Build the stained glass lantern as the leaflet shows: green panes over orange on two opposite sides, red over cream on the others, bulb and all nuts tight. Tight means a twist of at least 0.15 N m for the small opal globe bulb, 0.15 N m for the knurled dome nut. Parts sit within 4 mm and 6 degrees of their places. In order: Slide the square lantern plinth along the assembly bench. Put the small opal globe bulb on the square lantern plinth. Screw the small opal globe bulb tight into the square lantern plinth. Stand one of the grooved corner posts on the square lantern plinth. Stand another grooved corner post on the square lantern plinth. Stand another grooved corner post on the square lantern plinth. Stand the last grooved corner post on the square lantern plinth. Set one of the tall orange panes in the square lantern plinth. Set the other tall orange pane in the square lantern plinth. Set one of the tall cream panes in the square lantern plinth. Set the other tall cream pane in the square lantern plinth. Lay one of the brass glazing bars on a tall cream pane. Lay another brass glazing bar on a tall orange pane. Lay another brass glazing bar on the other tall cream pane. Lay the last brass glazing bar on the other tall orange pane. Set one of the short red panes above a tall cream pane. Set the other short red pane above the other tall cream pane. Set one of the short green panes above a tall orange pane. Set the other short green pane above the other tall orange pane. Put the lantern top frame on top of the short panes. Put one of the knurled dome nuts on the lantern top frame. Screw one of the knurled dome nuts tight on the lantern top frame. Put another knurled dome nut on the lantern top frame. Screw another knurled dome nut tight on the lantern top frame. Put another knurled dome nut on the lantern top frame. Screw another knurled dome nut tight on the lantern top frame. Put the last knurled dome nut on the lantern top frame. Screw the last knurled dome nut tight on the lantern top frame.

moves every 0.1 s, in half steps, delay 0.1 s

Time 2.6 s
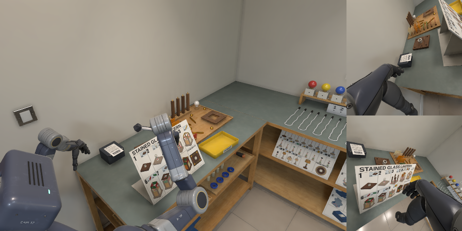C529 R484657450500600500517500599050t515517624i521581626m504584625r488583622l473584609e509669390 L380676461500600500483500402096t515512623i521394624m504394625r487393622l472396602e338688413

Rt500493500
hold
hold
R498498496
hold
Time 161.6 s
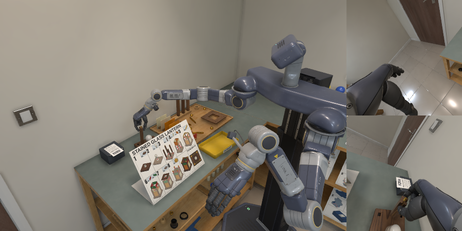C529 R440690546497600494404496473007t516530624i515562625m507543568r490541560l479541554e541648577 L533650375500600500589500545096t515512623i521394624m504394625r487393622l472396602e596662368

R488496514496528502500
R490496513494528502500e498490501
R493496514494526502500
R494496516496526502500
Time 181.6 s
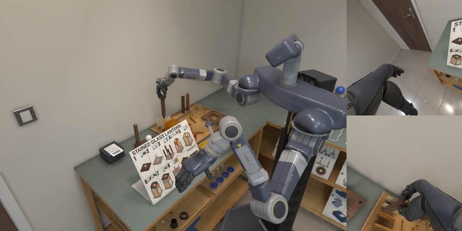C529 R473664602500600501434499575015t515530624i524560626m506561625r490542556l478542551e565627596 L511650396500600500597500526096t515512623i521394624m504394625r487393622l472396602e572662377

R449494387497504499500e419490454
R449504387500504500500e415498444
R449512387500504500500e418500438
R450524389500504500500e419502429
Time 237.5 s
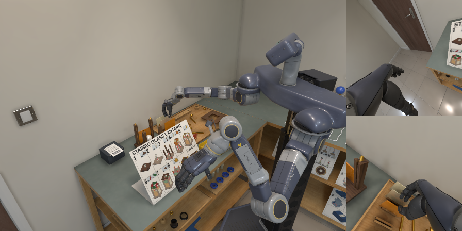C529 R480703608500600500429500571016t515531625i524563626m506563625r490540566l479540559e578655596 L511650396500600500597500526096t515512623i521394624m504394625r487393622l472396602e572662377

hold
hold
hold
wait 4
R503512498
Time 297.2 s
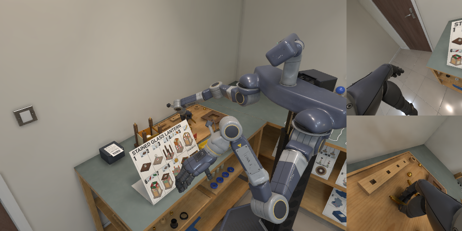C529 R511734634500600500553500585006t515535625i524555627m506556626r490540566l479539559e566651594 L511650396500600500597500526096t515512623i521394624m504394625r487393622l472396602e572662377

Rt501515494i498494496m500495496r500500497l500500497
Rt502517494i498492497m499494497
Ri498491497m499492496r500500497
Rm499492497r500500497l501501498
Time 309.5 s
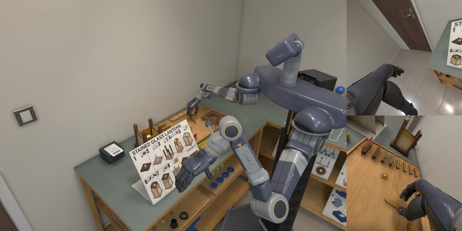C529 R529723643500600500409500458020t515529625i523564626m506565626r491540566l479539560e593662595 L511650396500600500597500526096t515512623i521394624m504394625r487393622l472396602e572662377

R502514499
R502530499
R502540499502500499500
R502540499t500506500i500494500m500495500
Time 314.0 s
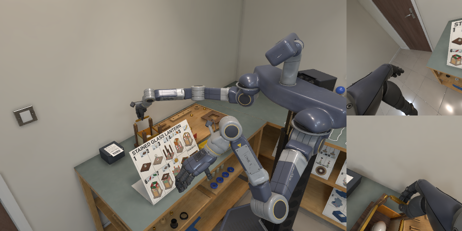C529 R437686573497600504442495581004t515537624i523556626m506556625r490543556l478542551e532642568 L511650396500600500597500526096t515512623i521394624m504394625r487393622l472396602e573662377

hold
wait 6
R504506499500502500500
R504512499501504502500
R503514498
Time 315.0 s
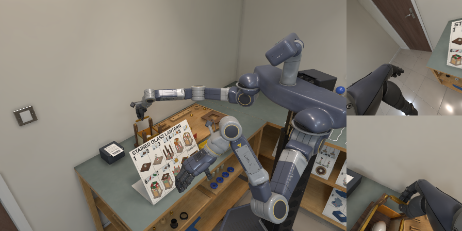C529 R438686573497600504442495581004t515537624i523556626m506556625r490543556l478542551e532643568 L511650396500600500597500526096t515512623i521394624m504394625r487393622l472396602e573662377

R502514499
R503514501
R504512499
R503506498t503515495m499492496
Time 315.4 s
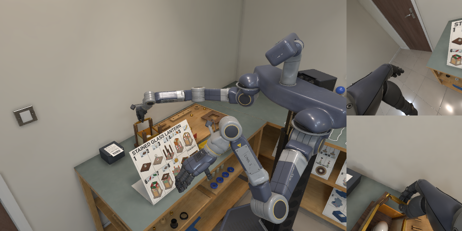C529 R438690573497600505443494582004t515537624i523556626m506556625r490543556l478542551e532645568 L511650396500600500597500526096t515512623i521394624m504394625r487393622l472396602e573662377

hold
hold
hold
R503518501
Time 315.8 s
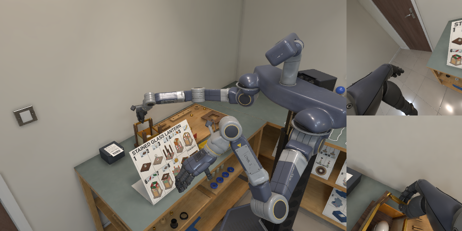C529 R438691573497600505443494582004t515537625i523556626m506556625r490543556l478542551e532645568 L511650396500600500597500526096t515512623i521394624m504394625r487393622l472396602e573662377

R503540501
R503554498
R502554499
R504544499
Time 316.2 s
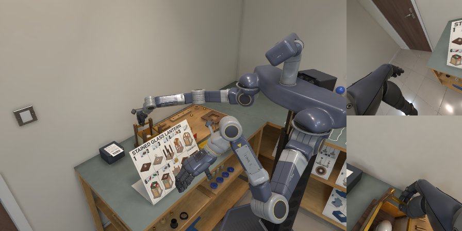C529 R438699573497600504443494582004t515537625i523556626m506556625r490543556l478542551e533649566 L511650396500600500597500526096t515512623i521394624m504394625r487393622l472396602e573662377

R504530499
hold
R503502498
hold
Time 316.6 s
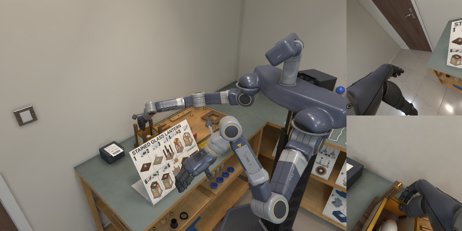C529 R438706573497600505443494582004t515537625i523556626m506556625r490543556l478542551e533652565 L511650396500600500597500526096t515512623i521394624m504394625r487393622l472396602e573662377

hold
Rt501512496i499494498m500494497
R503498501t500504499i500498499m500498499
Rt500499500i500501500m500501500
R502494499t500498500i500502500m500502500
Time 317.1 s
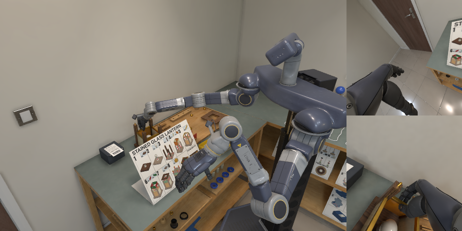C529 R438706573497600505443494582005t515536625i524556626m506556625r490543556l478542551e533652565 L511650396500600500597500526096t515512623i521394624m504394625r487393622l472396602e573662377

R502478499t500497500i500503500m500503500e497484502
R504456499500498500500t500496500i500504500m500504500
R510438500500494500500i500505500m500504500r500500503l501498502
R517432500500484500500t500499500i500502500m500502500r500499504l501497503
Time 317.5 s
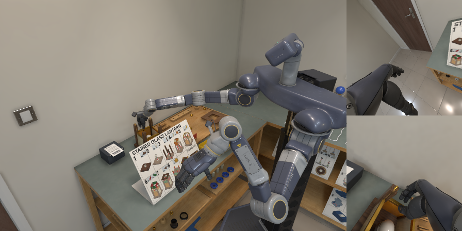C529 R438702573497600505443494582011t515533625i524559626m506560625r490543556l478542551e533650567 L511650396500600500597500526096t515512623i521394624m504394625r487393622l472396602e573662377

R533442499502464499500r500498507l500499504
R550458499501446497500r500499504l500499503e563498570
R560472499501434497500r500501504
R565482499502430496500r500500502l501500502
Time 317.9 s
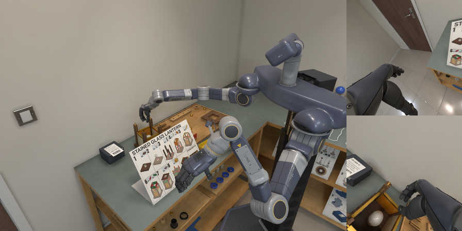C529 R444690573496600504424494565015t515532625i524561626m506562625r490541562l478540555e542648579 L511650396500600500597500526096t515512623i521394624m504394625r487393622l472396602e573662377

R565492496501428494500r500500502l501500502
R564498497499428496500e572516538
R564502497498428497500r500499501l500500502e569516530
R564504497498428497500r500499501e558516521
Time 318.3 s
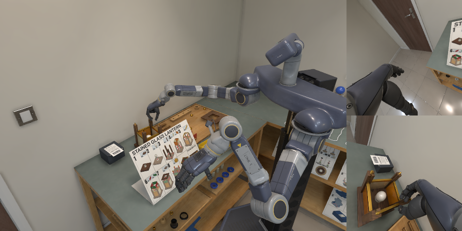C529 R458688573497600504401497516015t515532625i524561626m506562625r490541565l479539557e560651590 L511650396500600500597500526096t515512623i521394624m504394625r487393622l472396602e573662377

R564506497501428497500l500500502e548518513
R564510497501428497500r500500501e536518507
R564512497498428497500e526516502
R565514499498428497500e517512500
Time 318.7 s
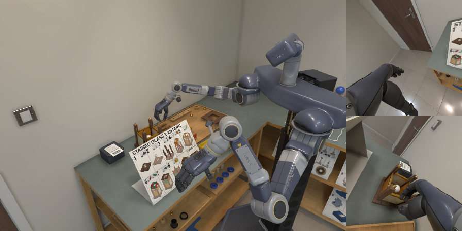C529 R474690573498600503410499457015t515532625i524561626m506562625r490540566l478539560e571655594 L511650396500600500597500526096t515512623i521394624m504394625r487393622l472396602e572662377

R565516499499428496500
R564518497499428496500
R565520496498428497500
R565520496499428498500e494498499
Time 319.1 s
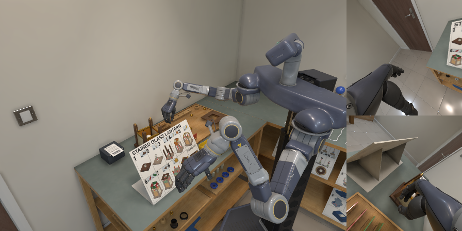C529 R487693573498600502446501416015t515532625i524561626m506562625r490540566l478539560e574658594 L511650396500600500597500526096t515512623i521394624m504394625r487393622l472396602e572662377

R564522497501428497500e490494500
R565524499499428496500e487494499
R565528496499428496500e487496499
R564530497501428497500e490494500
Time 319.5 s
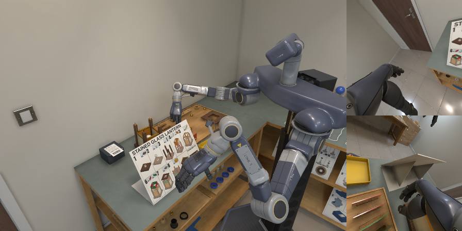C529 R501698573498600501497501400015t515532625i524561626m506562625r490540566l478539560e574657594 L511650396500600500597500526096t515512623i521394624m504394625r487393622l472396602e573662377

R564534497499428496500e493480505
R564538497498428497500e496460512
R561544497499432498500e495454513
R557550497499440498500e492458510
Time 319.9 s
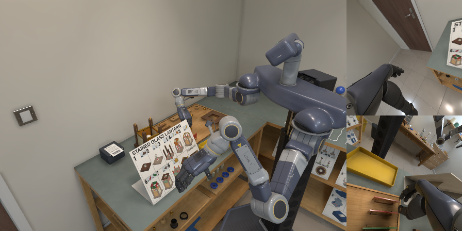C529 R515707573499600500550501413015t515532625i524561626m506562625r490540566l478539560e574653596 L511650396500600500597500526096t515512623i521394624m504394625r487393622l472396602e573662377

R540546499499458498500e492482503
R520534498500478500500e492500498
R509518499500492500500e493506497
hold
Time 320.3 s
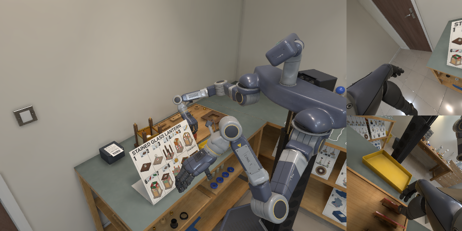C529 R522716573500600500571500430015t515532625i524561626m506562625r490540566l478539560e573648597 L511650396500600500597500526096t515512623i521394624m504394625r487393622l472396602e573662377

R502498499500500500500
hold
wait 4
R502514499
R502530499
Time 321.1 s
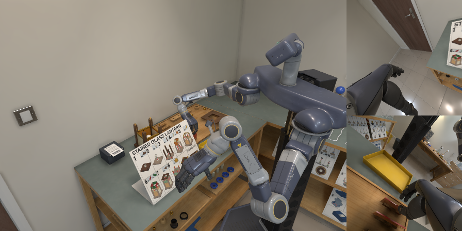C529 R522716573500600500571500430015t515532625i524561626m506562625r490540566l478539560e573649597 L511650396500600500597500526096t515512623i521394624m504394625r487393622l472396602e572662377

R502538499
R502540499t500505500i500495500m500496500
R502534499t500506500i500494500m500495500
R502522499t500506500i500494500m500495500
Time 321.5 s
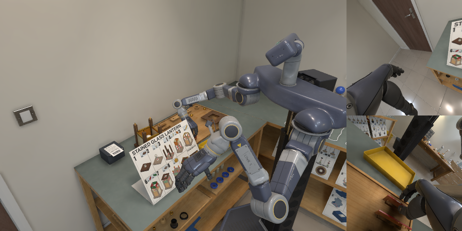C529 R522723572500600499571500430014t515532625i524561626m506562625r490540566l478539560e572653595 L511650396500600500597500526096t515512623i521394624m504394625r487393622l472396602e572662377

R502510499t500506500i500494500m500495500
Rt500506500i500494500m500495500
Rt500502500i500498500m500495500
Rt501506498i499496498m500499499
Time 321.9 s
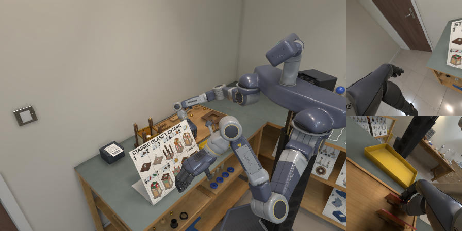C529 R522727573500600500571500430001t515539625i524554627m506555626r490540566l478539560e572655594 L511650396500600500597500526096t515512623i521394624m504394625r487393622l472396602e572662377

Rt501510496i498495497m500498498r500500498l501500498
Rt502516494i499495497m500497497r500500497
Rl501501497
Rt502514495i499495497r500500497
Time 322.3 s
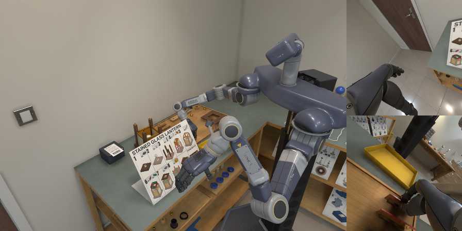C529 R522727573500600500571500430000t515539625i524552626m506553625r490540565l479539558e572655594 L511650396500600500597500526096t515512623i521394624m504394625r487393622l472396602e572662377

Ri498495497r500500497l501500497
hold
Ri499495497r500500497l500500498
Ri499495497m500498499l500500498
hold
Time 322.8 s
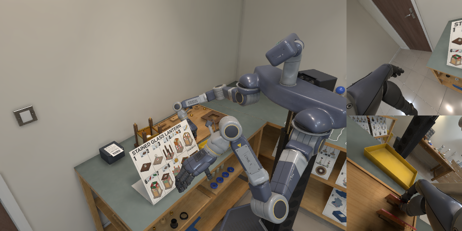C529 R522727573500600500571500430000t515539625i524552626m506553624r490540560l479540554e572655594 L511650396500600500597500526096t515512623i521394624m504394625r487393622l472396602e572662377

Ri498496497r500501497l500501498
hold
hold
Ri499493497r500501499l500501499
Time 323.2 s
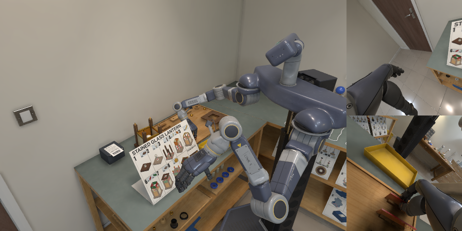C529 R522727573500600500571500430000t515540624i523554626m507554625r490541557l478541552e572655594 L511650396500600500597500526096t515512623i521394624m504394625r487393622l472396602e572662377

R502498499
R502488499
R502468499m499496498r499501499e497480507
R497448499500504500500e497468509
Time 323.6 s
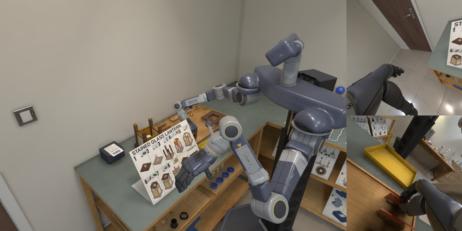C529 R522726573500600500571500430000t515540624i524554626m507554625r490542557l478541551e572654594 L511650396500600500597500526096t515512623i521394624m504394625r487393622l472396602e572662377

R487432499500512500500
R467420498500528500500
R443414498498548501500
R426416498498562501500e480474499
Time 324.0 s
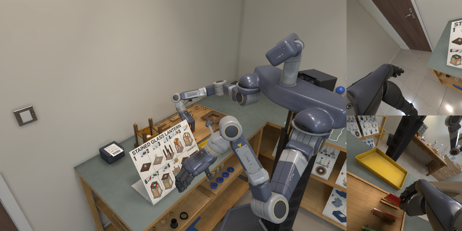C529 R516710572500600500559500419000t515541624i524553626m506555625r489542556l478541551e571648596 L511650396500600500597500526096t515512623i521394624m504394625r487393622l472396602e572662377

R417424496498568501500e479474498
R416430498498570501500e481478496
R416436498497570502500e481480496
R416442498498572504500e484478499
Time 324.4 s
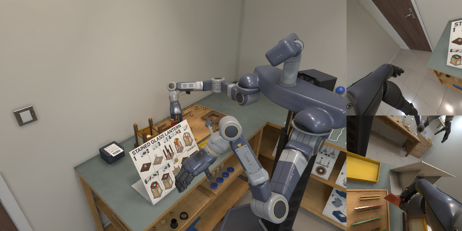C529 R497694572499600498511499401000t515541624i524553626m506555625r489542556l478541551e567642596 L511650396500600500597500526096t515512623i521394624m504394625r487393622l472396602e572662377

R414446499498572504500e489478498
R416450498497570502500e485480496
R416454498497570502500e482476495
R417462499498570501500
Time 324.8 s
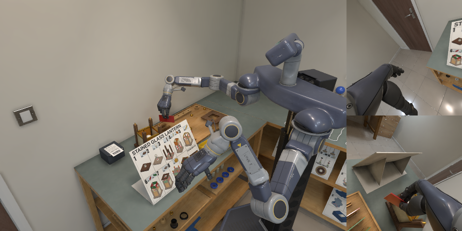C529 R478682571498600497459496409000t515541624i524553626m506555625r489542556l478541551e564637595 L511650396500600500597500526096t515512623i521394624m504394625r487393622l472396602e573662377

R421470499498568501500
R436484498497556502500
R457502498498536501500
R478510500501520502500
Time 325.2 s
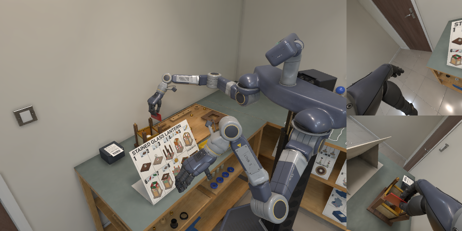C529 R462677571496600495423494437000t515541624i524553626m506555625r489542556l478541551e559633594 L511650396500600500597500526096t515512623i521394624m504394625r487393622l472396602e573662377

R493506500
R502500499501502502500
hold
hold
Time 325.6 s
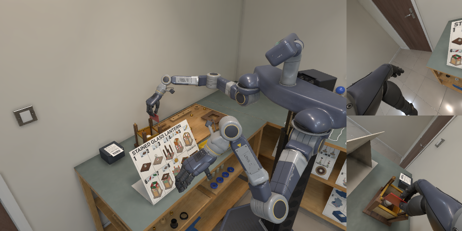C529 R459679571495600496419494441000t515541624i524553626m506555625r489542556l478541551e558633593 L511650396500600500597500526096t515512623i521394624m504394625r487393622l472396602e573662377

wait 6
R503498498
hold
hold
hold
hold
hold
R506500498504504502500
R506502498507508503500e506484505
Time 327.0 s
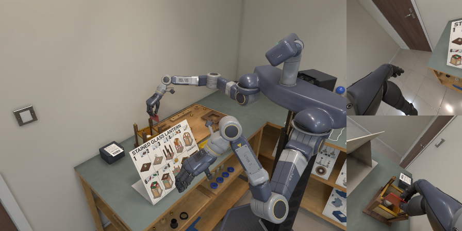C529 R460679571495600496419494441000t515541624i524553626m506555625r489542556l478541551e559633593 L511650396500600500597500526096t515512623i521394624m504394625r487393622l472396602e573662377

R505504497508508502500
R505506497507506503500
R503512498
R503516498
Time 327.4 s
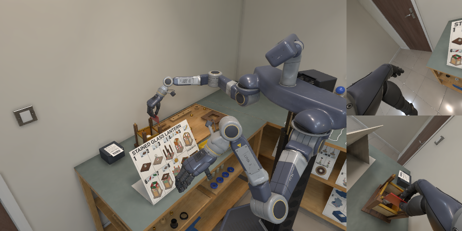C529 R460681571493600502416496446000t515541624i524553626m506555625r489542556l478541551e561631594 L511650396500600500597500526096t515512623i521394624m504394625r487393622l472396602e572662377

R502516499
R502512499
R503506498
hold
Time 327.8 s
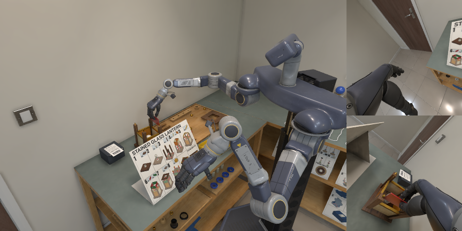C529 R460684571493600502416495446000t515541624i524553626m506555625r489542556l478541551e561633594 L511650396500600500597500526096t515512623i521394624m504394625r487393622l472396602e572662377

hold
hold
R502512499
R502530499
R503544498
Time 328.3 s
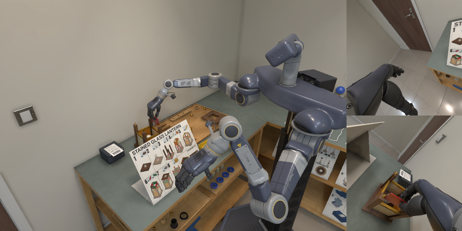C529 R460686571493600502416495446000t515541624i524553626m506555625r489542556l478541551e561634594 L511650396500600500597500526096t515512623i521394624m504394625r487393622l472396602e572662377

R502546499
R502536499e497516495
R503522498
R504508499
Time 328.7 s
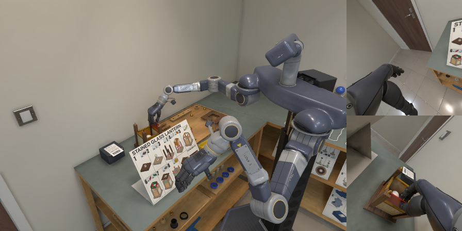C529 R460695570494600502416496445000t515541624i524553626m506555625r489542556l478541551e561639594 L511650396500600500597500526096t515512623i521394624m504394625r487393622l472396602e572662377

hold
hold
R502500499
Rt502509497i498494498m500497499
R502498499t501503499i499498499m500499499
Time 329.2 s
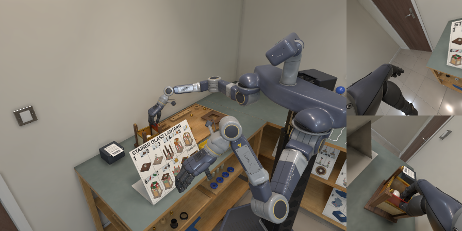C529 R460696570493600502416495446000t515540624i524553626m506555625r489542556l478541551e561640594 L511650396500600500597500526096t515512623i521394624m504394625r487393622l472396602e573662377

Rt500499500i500501500m500501500
Rt500498500i500502500m500502500
R502494499t500497500i500503500m500503500
R503478498t500496500i500504500m500504500
R504462499t500495500i500505500r500500503l500499502
R510454500502494499500r500499504l501498505
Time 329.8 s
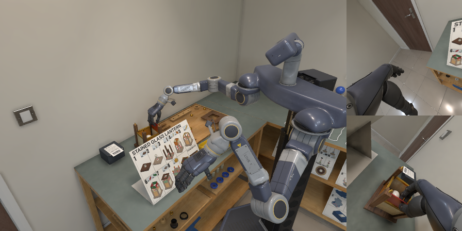C529 R460695570493600502416495445006t514537624i524557626m506558625r489542556l478541551e561639594 L511650396500600500597500526096t515512623i521394624m504394625r487393622l472396602e573662377

R518454502502484499500t501497500i500503500m500502500r500500505l500499504
R534466503502468499500r500500504e505490504
R551484506502454499500r500500503l500500502e508502504
R562502508502444496500e506514501
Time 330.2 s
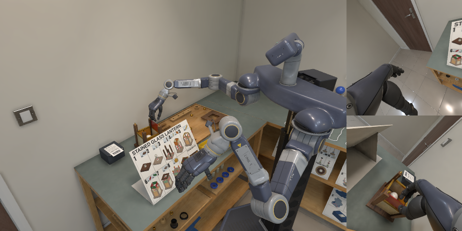C529 R463687571494600502421497438013t515533624i524561626m506561625r490542561l478540555e562636595 L511650396500600500597500526096t515512623i521394624m504394625r487393622l472396602e573662377

R570514510502436496500r500500502l501500502e502518499
R572522509502434496500e496514498
R572528509502434496500l501500502e495514496
R573534508501432494500r500499501e491512494
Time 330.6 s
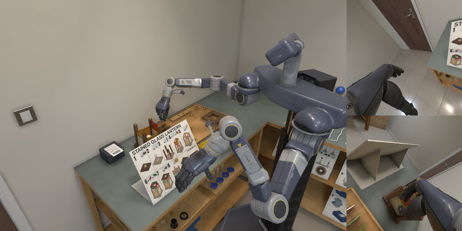C529 R478688574495600502461500408014t515532624i524561626m506561625r490542564l478540558e564639595 L511650396500600500597500526096t515512623i521394624m504394625r487393622l472396602e573662377

R573538510501432494500e488510494
R573542510502434496500r500499501l500499501e495510496
R573544508502434496500e493510497
R573548508501432494500r500499501
